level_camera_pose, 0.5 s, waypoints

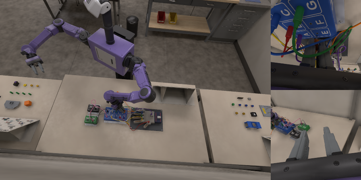R -685 841 583, 52 24 -82, -84 0 -54, 34. L -42 1082 364, 52 79 -34, 55 0 83, 10. Base. Camera 1960, 5 88 47, 100 -6 0
R329710396552524418416500446034 L490770341552579466555500583010 B500500500

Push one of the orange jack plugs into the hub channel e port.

L489772341552579466555500583000
